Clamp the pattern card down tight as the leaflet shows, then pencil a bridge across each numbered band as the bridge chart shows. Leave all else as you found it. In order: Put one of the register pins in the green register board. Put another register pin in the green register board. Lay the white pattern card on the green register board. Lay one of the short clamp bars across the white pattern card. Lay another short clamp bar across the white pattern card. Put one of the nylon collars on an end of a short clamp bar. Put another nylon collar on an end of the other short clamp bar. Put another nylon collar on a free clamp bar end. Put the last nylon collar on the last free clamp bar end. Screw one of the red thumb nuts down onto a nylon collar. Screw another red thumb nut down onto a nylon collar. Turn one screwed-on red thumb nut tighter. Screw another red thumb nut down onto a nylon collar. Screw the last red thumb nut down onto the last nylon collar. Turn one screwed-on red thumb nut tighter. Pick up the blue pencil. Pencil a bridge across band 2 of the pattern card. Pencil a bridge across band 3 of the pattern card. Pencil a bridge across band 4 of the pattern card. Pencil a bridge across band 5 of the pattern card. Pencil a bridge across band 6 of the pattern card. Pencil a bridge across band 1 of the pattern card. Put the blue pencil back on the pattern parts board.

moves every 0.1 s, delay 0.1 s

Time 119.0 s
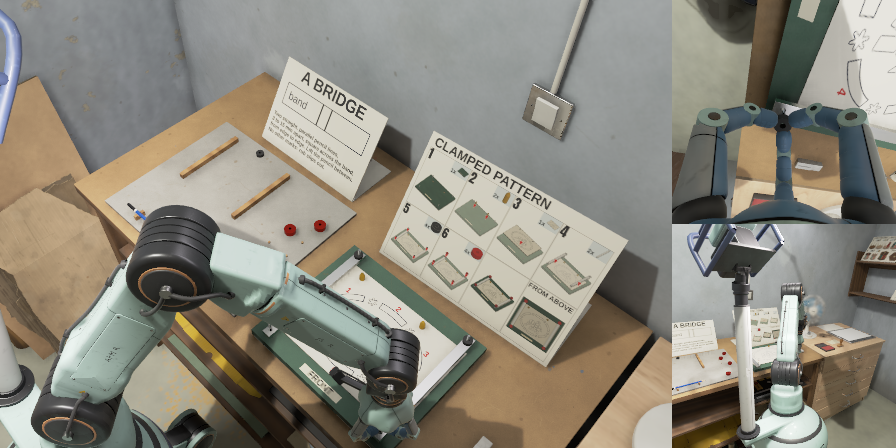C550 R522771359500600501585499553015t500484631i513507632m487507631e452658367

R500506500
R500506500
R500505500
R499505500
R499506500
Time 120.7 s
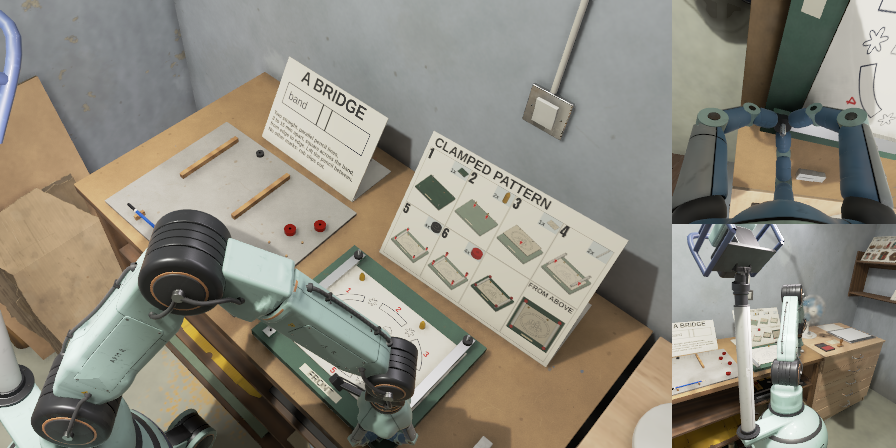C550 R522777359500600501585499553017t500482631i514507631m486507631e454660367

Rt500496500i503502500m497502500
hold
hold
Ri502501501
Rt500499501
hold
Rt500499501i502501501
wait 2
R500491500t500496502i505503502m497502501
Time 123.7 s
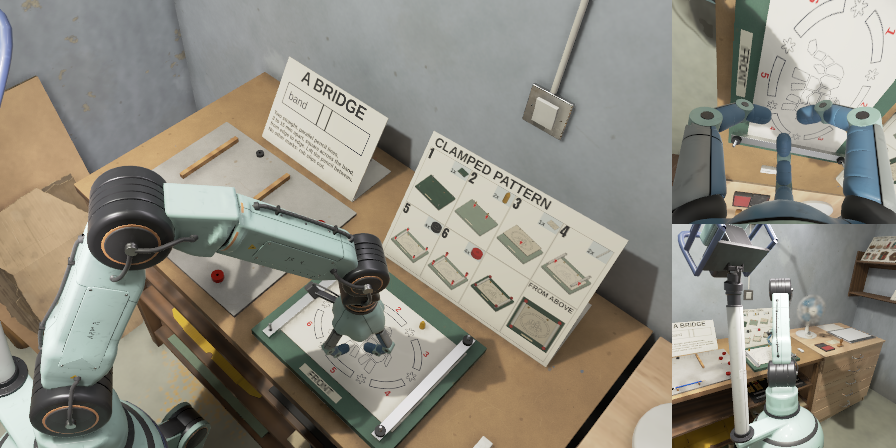C550 R509758395500600501585499553031t500476633i521512633m480511632e434653381

B500532500
B500534500
B499536500
B499537500
B499536500
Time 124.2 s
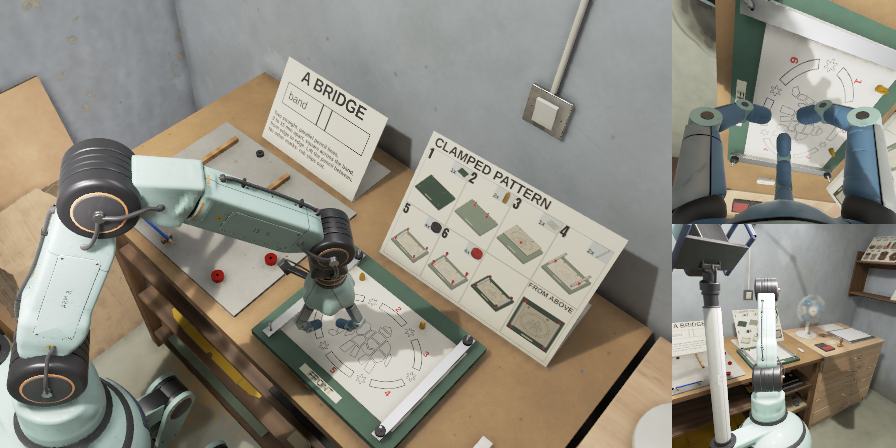C550 R495758408500600501585499553031t500476633i521512633m480511632e421653395

B499535500
B499533500
B499530500
B500527500
B500523500
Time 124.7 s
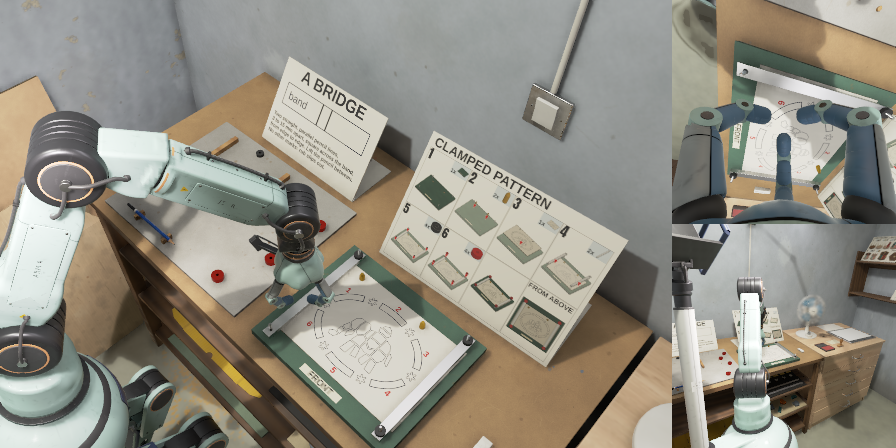C550 R483758420500600501585499553031t500476633i521512633m480511632e408653407

B500519500
B499514500
B499508500
hold
hold
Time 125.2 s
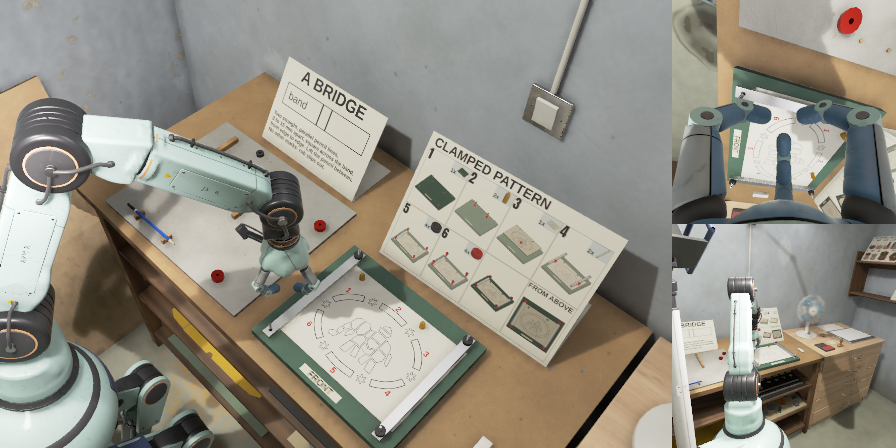C550 R478758425501600501585499553031t500476633i521512633m480511632e404653411

hold
hold
R499500502
R498499511
R495497522
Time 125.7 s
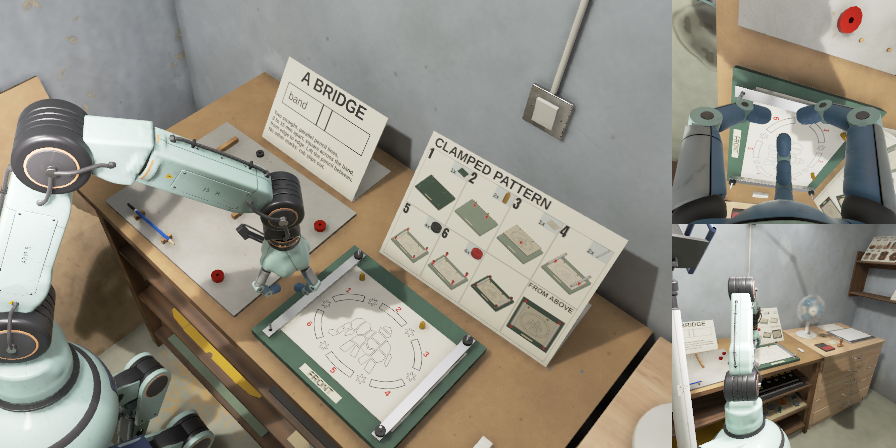C550 R478758426500600501585499553031t500476633i521512633m480511632e404653412

R492496537
R490495548
R489494556
R488493560
R487494562
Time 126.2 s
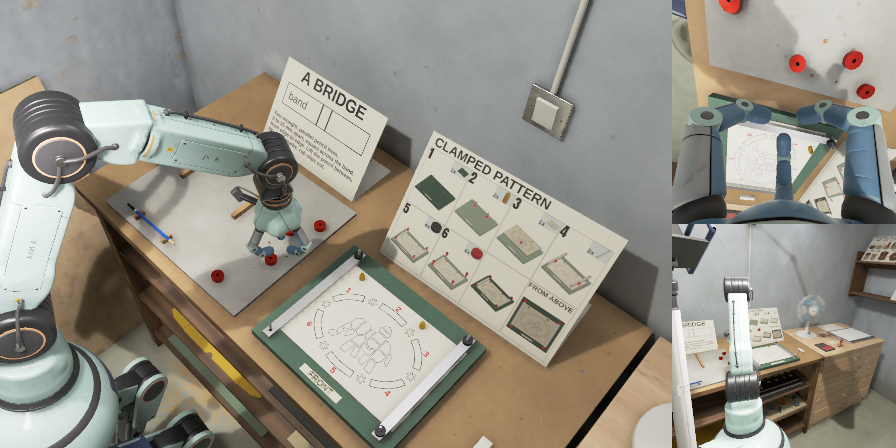C550 R473755452501600500585499553031t500476633i521512633m480511632e402655418

R487495563
R487496563
R487498561
R487499562
R488500562
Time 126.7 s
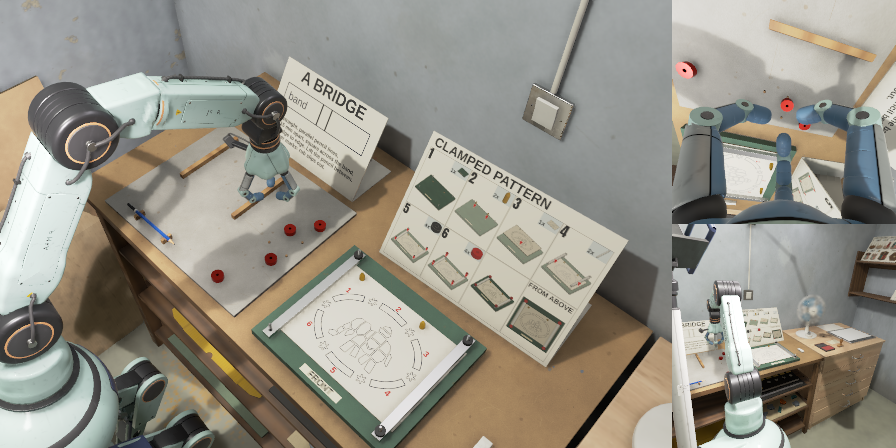C550 R466753486500600500585499552031t500476633i521512633m480511632e405661431

R488502563
R487504563
R487505563
R487507562
R488514558
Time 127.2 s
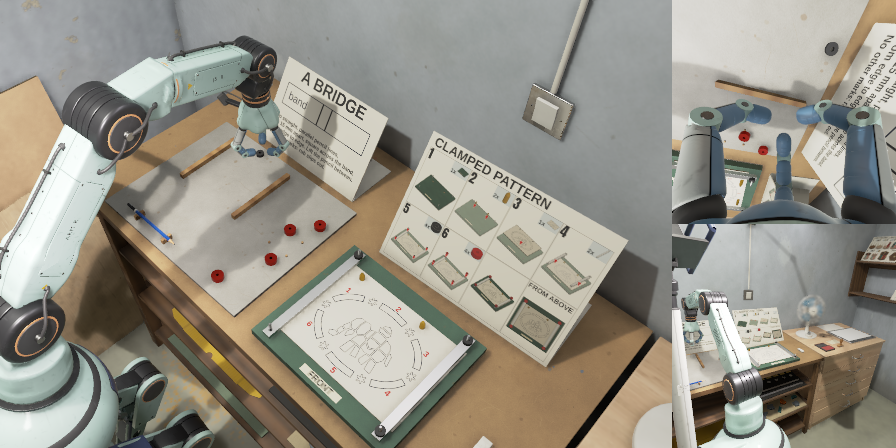C550 R459755520500600500585500552031t500476633i521512633m480511632e409677450

R489524554
R492535540
R496540524
R499535511
R500526504
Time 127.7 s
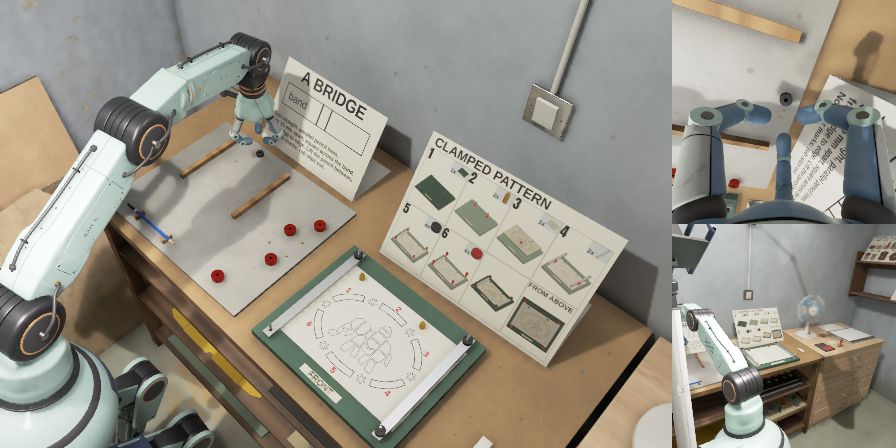C550 R455772539500600501585499552031t500476633i521512633m480511632e410697465

R500513500
hold
R501500499
hold
hold
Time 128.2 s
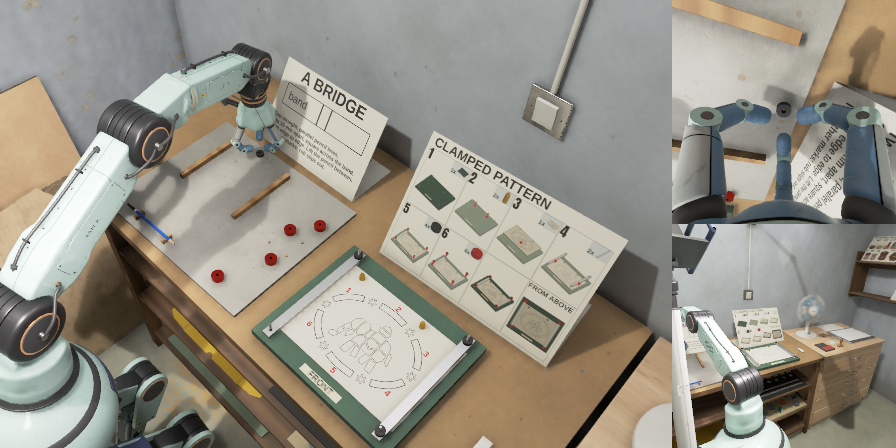C550 R455775539500600501585499552031t500476633i521512633m480511632e411697465

hold
R500508500
R500516500
R500518500
R500515500500500499500
R500509500
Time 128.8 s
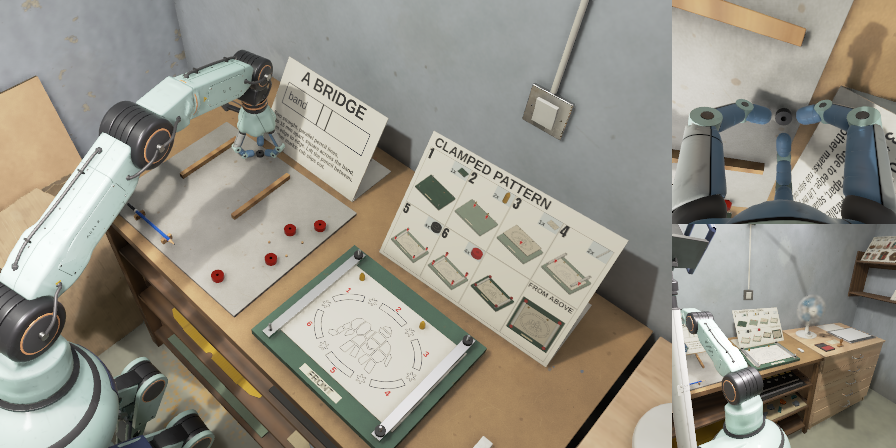C550 R455781539500600501585499552031t500476633i521512633m480511632e411699466

hold
hold
R500501500t500505500i496497500m504498500
hold
Ri496497500
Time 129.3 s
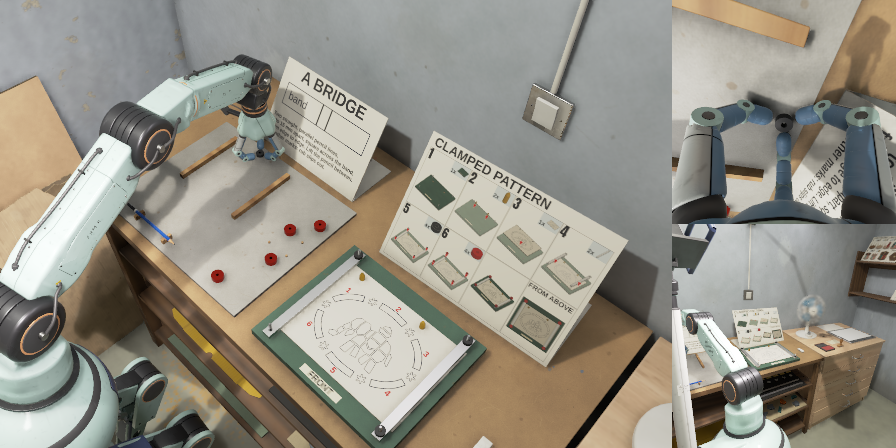C550 R455782539501600501585498552024t500480632i518510633m483510632e411699466

Rt500503500i496498500m504498500
Rt500503500i496498500m504498500
Rt500503500i496498500m504498500
Rt500504500i496498500m501499500
Rt500500499i498499498m502499498
Rt500502498i495498497m505497497
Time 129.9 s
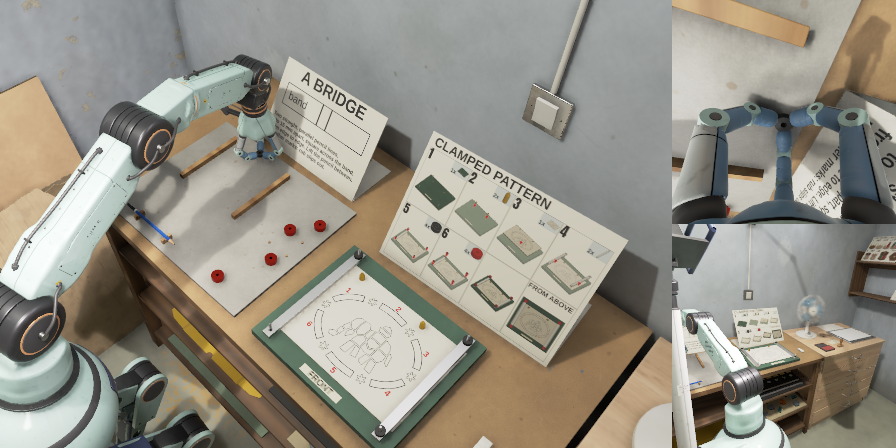C550 R455782539501600502585498552016t500484633i514508633m486508633e411699466

Rt500503497i493496495m507496495
hold
hold
R500489500
R500477497i495497496m505497497
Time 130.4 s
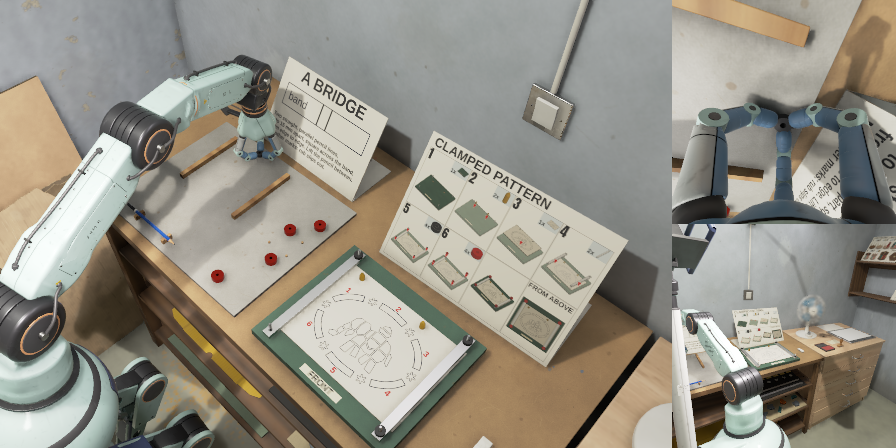C550 R455782539501600501585498552015t500484632i513507632m487507631e411699465

R501465488
R503461477
R505468460
R506480446
R507489438
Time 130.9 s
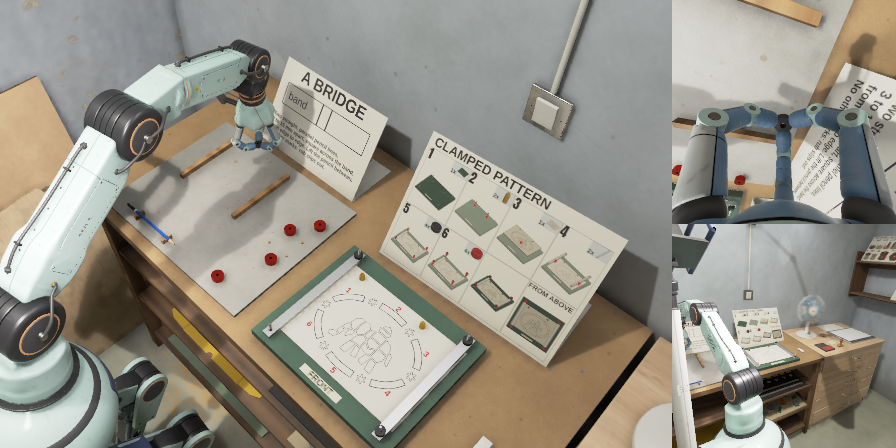C550 R456766525501600502585498552015t500484632i513507631m487507631e409679452

R507494437
R507496437
R508496438
R508497436
R507498437
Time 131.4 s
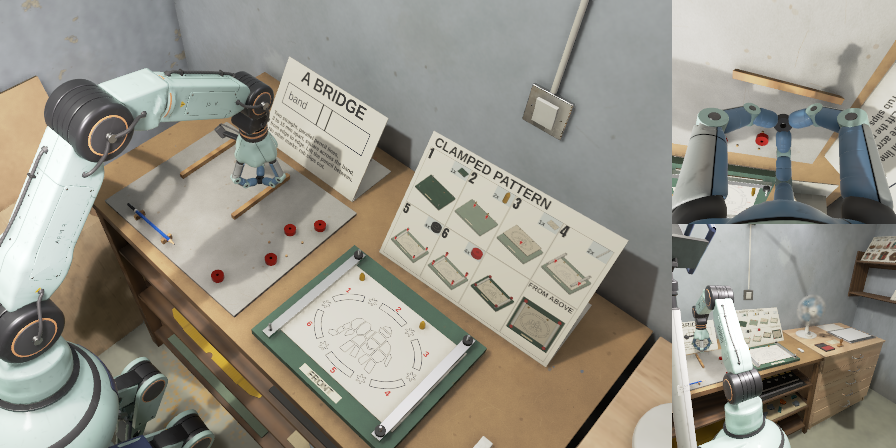C550 R460763491501600502585498553015t500484632i513507631m487507631e404661432

R507499437
R508500437
R508501437
R508502437
R508503438
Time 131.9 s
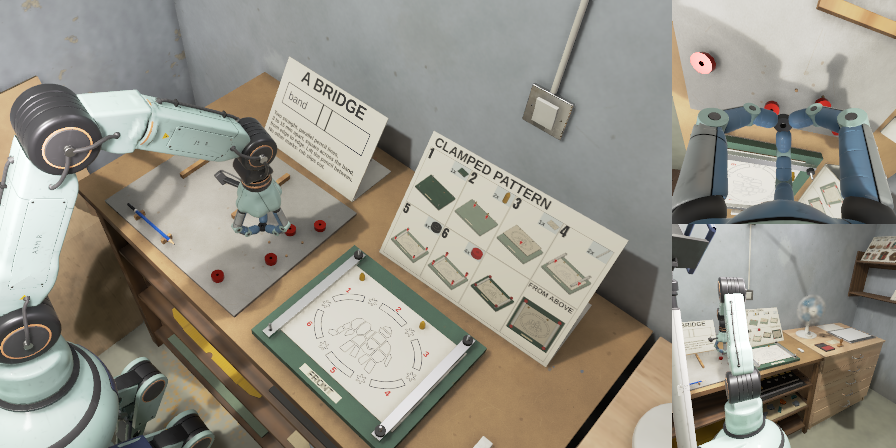C550 R464763457501600502585498553015t500484632i513507631m487507631e400653418

R508504438
R508505437t500504498i495496497
R508504437
R507504443
R507504451
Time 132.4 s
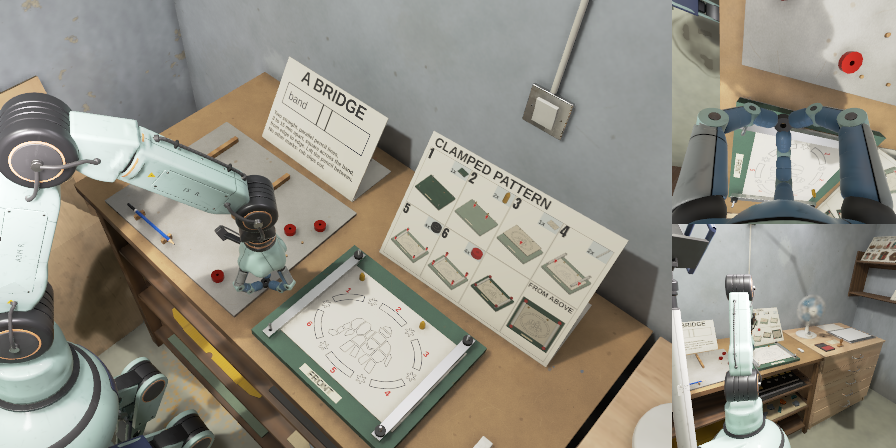C550 R468765423501600502585498553015t500484632i513507632m487507631e399651410

R505509466
R503512482
R502509493
hold
hold
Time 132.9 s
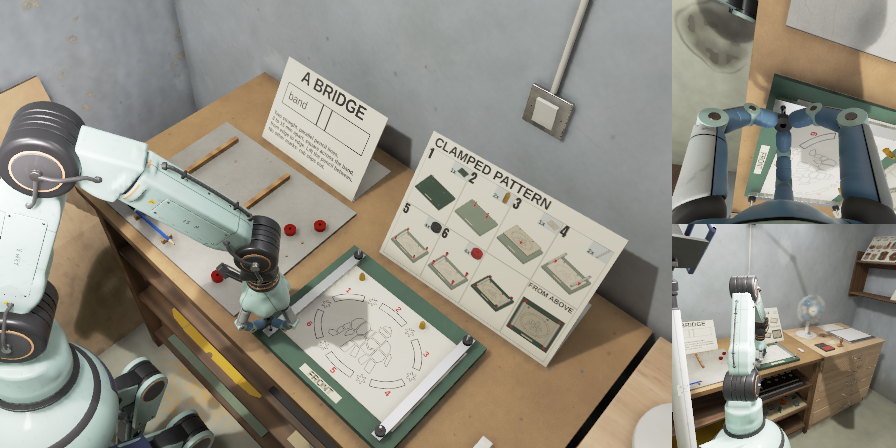C550 R470769410501600501585498553015t500484632i513507632m487507631e402652408

hold
R500501501
R500503501500500501500
R500505501
R501506501
